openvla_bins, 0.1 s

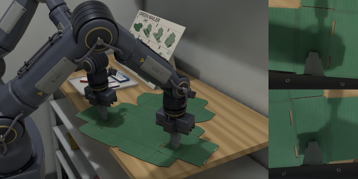R 131 174 1052, 8 85 51, 81 24 -53, 0. L -111 100 1211, 8 85 51, 81 25 -54, 0. Base. Camera 1411, 0 -91 -42

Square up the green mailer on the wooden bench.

128 128 128 128 128 128 0 128 128 128 128 128 128 0 128 128 128
